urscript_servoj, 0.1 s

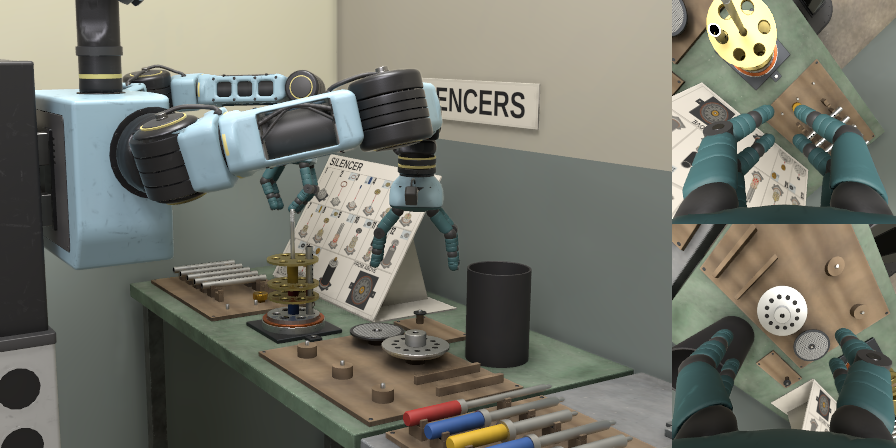R joints 107 38 -107 95 -77 83 94, 499 -155 168, 0 0 -100, -76 65 0, 107, tips 19 -61 131, 19 62 131, -19 61 131, -19 -61 131. L joints 104 48 -98 91 108 -100 -1, 471 232 201, -21 -3 -98, -70 70 13, 20, tips 19 18 131, 19 -18 131, -19 -18 131, -19 18 131. Torso joints 660. Base. Camera -359 -1374 502, 50 85 -18, 86 -51 0
servoj([1.8717, 0.6641, -1.8686, 1.6514, -1.3413, 1.4424, 1.6400]) # right
rq_move(12) # right
set_thumb([0.019, -0.061, 0.131]) # right
set_index([0.019, 0.062, 0.131]) # right
set_middle([-0.019, 0.061, 0.131]) # right
set_ring([-0.019, -0.061, 0.131]) # right
servoj([1.8106, 0.8359, -1.7177, 1.5825, 1.8914, -1.7370, -0.0259]) # left
rq_move(210) # left
set_thumb([0.019, 0.018, 0.131]) # left
set_index([0.019, -0.018, 0.131]) # left
set_middle([-0.019, -0.018, 0.131]) # left
set_ring([-0.019, 0.018, 0.131]) # left
set_torso([0.660])
set_base([0.000, 0.000, 0.0000])

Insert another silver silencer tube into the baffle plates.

servoj([1.8743, 0.6638, -1.8671, 1.6509, -1.3390, 1.4462, 1.6398]) # right
set_middle([-0.019, 0.062, 0.131]) # right
servoj([1.7136, 0.8488, -1.7789, 1.3659, 1.8715, -1.8140, -0.6387]) # left
set_middle([-0.019, -0.017, 0.131]) # left
set_torso([0.659])
